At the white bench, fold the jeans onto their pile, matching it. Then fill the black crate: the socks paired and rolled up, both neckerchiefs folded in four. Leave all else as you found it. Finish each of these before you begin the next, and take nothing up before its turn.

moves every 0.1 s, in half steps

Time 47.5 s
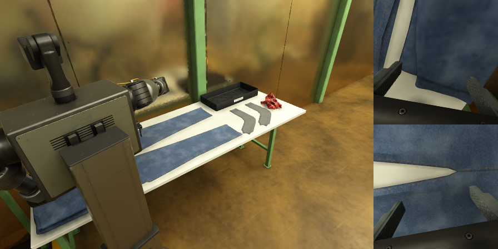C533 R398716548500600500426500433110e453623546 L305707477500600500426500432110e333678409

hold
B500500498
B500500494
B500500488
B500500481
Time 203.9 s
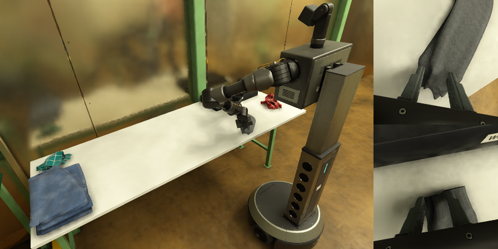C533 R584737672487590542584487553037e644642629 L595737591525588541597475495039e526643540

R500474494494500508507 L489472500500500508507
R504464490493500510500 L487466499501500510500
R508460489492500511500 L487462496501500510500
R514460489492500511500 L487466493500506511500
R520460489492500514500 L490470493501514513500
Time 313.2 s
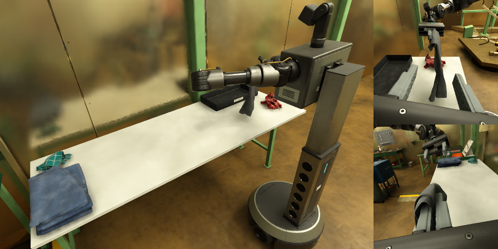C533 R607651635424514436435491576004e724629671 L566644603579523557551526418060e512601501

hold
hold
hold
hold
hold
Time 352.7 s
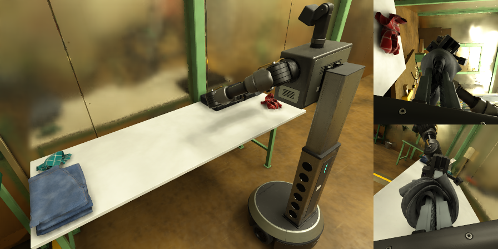C533 R625680642414504449459434563005e729678635 L617681638585505553519404480014e533649548

R501502499500500500505
L499500499500500500500
hold
hold
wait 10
R508498506501500501500
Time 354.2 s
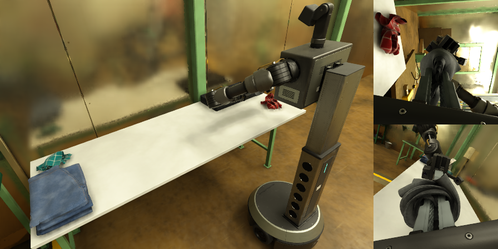C533 R625680642414504449459434563009e730678635 L617681638585505553519404480014e533649548

R517498511504500501500
R524498516507500504500
R525498514508500506500
R528498517510500507500
R531498520516498510500 L500500500503500500500
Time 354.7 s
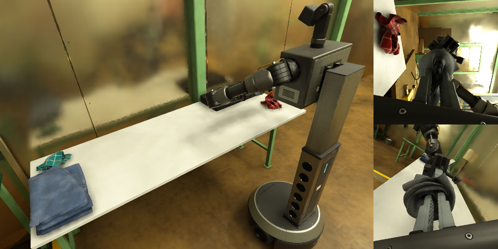C533 R630680645414504449461429559009e734676637 L617681638585505553519404480014e533649548

R537498523521498513500e534476520 L500500500513500507500
R541498524527498516500e545468523 L501500499524502516500
R544498524528498517500e545468520 L501498499531502520500
R545498528530498518500 L501500499531502520500
R544498527530498518500 L500500500531502520500
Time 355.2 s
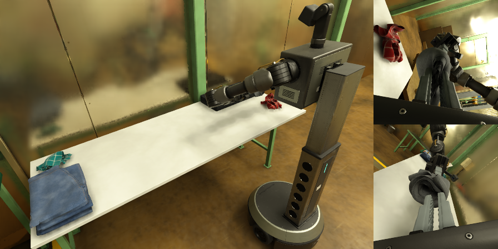C533 R640679651414505449470415543009e744669641 L617681638585505553528411464014e533648548

R540498523528498517500 L499500501533502521500
R524498516517500511500 L499500501534502520500
R510498507 L500498500533502518500
L500500497531502520500
L500500497531502520500
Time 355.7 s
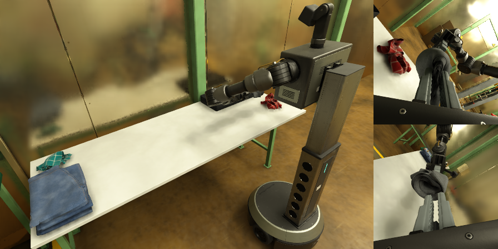C533 R646679655414504449479406528009e748666643 L617681638585505553543433439014e532646549

L500500500533502521500e499486510
L500500500533504521500
L500498500533502521500
L501500499533502518500
L500498500533502518500
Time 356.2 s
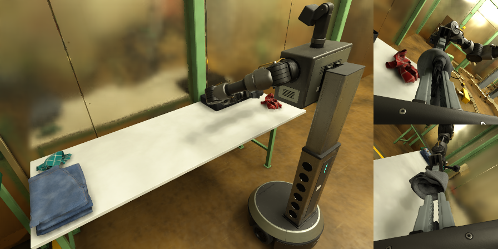C533 R646679655414504449479407529009e747666643 L617681638585505553551461423014e532644551

L500500500533502521500
L500498500533502521500
L501500499531502520500
L500500500531504520500
L500500500533502521500
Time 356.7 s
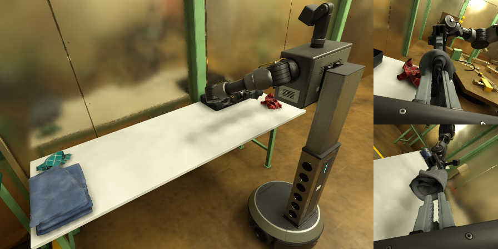C533 R646679655414504449479407529009e747666643 L617681638585505553553493416014e532642553

L500500500533502521500
L501500499530502518500
L500498500520502511500
hold
hold
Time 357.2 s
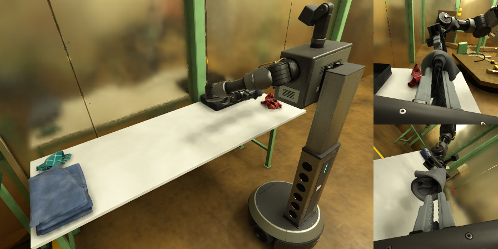C533 R646679655414504449479407529009e747666643 L617681638585505553551517416014e532641554

hold
hold
hold
hold
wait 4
R500500500540498523511 L493500499501498501500
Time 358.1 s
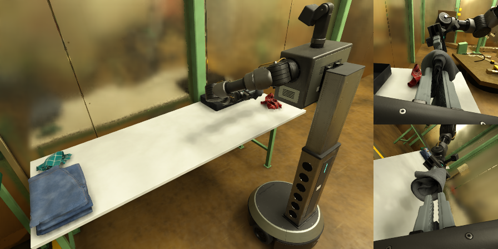C533 R646679655414504449480406526009e747666643 L617681638585505553552517416014e532641554

R500500500576496545500 L486500500501496504500
R501500499595494558500 L483500500501496504500
R500500497595494558500 L484500501500496503500
R500500500598496558500 L484500501500496503500
R500500500596496559500 L484500501499496504500
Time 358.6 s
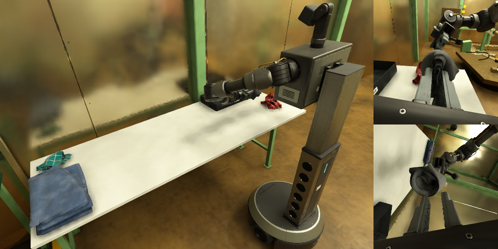C533 R646679655414505449527419447020e751662645 L613681639582508556554518418014e530640552

R500500500596496559500 L484500501500496506500
R500500500595496558500 L484500501501494504500
R500500500596496556500 L483500500500494503500
R501500499599494559500 L483500500500496503500
R501498499596494559500 L484498501500496503500
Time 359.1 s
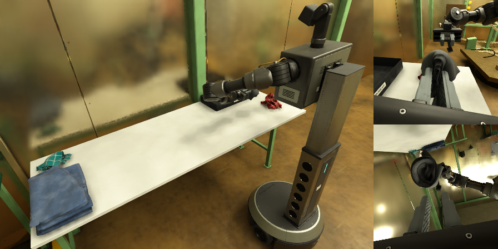C533 R646679654415504448552506415020e754657648 L609681639580511559557519420014e528638550

R500500500596496559500 L484500501501496504500e493488499
R500500500596496559500 L484500501501494504500
R503500500592496552503 L483500500499494504500
R516502496571498525500 L483500500499496504500
R528506494545504497505 L484500499500496503500
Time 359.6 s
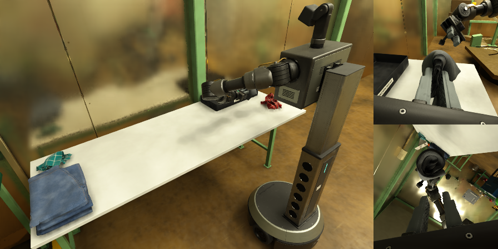C533 R648679654414511450539577449025e757651650 L605681639577514562559521422014e527635549

R538508493530508479500 L486500500500496503500
R538508493527510476503 L486500500500494503500
R537508494527508476500 L484500501501494504500
R535508496524508476500 L483500500501494504500
R533508496524508476500 L483500500499496504500
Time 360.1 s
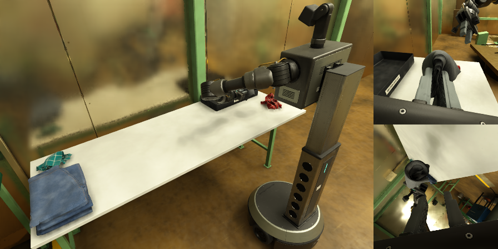C533 R657682653416539462552577463028e769640648 L601681639573516566562522425014e525634547

R534508494527508476505 L483500500499496504500
R533508496527508476500 L484500501500496503500
R530506496527508476503 L484500501500494503500
R527506496527508476500 L484500501500494503500
R524506496527508476500 L483500500501494504500
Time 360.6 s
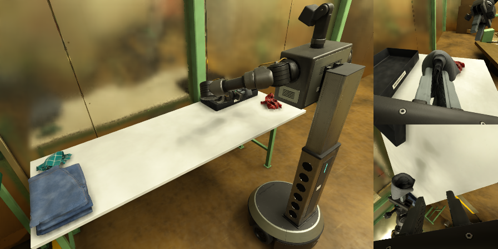C533 R665683652425563481566572477036e776631647 L597682640570519569565523427014e524633545

R521506496525508477500 L483500500501496504500
R521506496525508477504 L484500501499496504500
R520506494524502476500 L484500501499496504500
R517504491520494475500 L484500501500494503500
R514504491516484476500 L483500500500494503500
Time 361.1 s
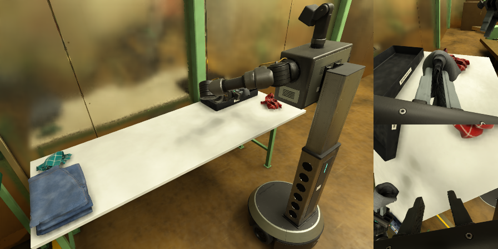C533 R670685650439579496579560490040e774629650 L593682640567521571567525430014e523631543

R514506489513478476500 L482500501500494503500
R514506489510476476500 L482500501499496504500
R514506489508476475503e445494538 L484502501499496504500
R514506489510474473500e443484543 L484500501501494504500
R514506491510474473500e438478543 L483500500501494504500
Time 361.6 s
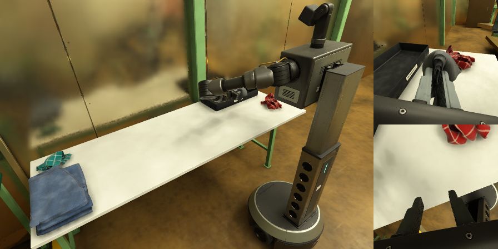C533 R674686647459591493590542514043e763629658 L589682640563523574569527433014e521630541

R514508491510474473500e438480540 L483500500500496503500
R513508490510474473500e436480538 L483500500499496504500
R511506491510476476500e435464537 L483500500499494504500
R511506494510476476500e432450537 L483500500500494503500
R511506494511474475500e431438538 L486500500500496503500
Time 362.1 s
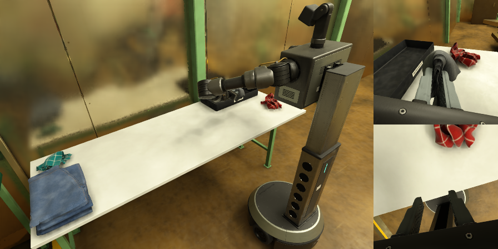C533 R677688646481598495591520536043e747621668 L584682640560526576571528435014e520629540

R511506494510474473500e421438534 L486500500501496504500
R510506496510474473500e419440530 L483500500501494504500
R507506499510478476500e419454521 L483500500500494503500
R506502500507486484500
R503500500 L497498500
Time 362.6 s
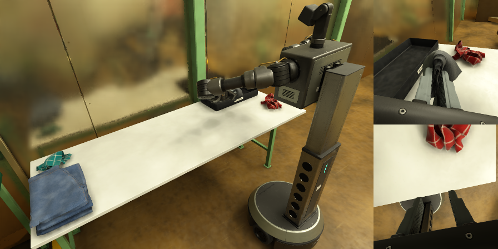C533 R678689645500600501585500553043e729608674 L581682640557527578572529437014e520628538

hold
hold
hold
hold
B500500499
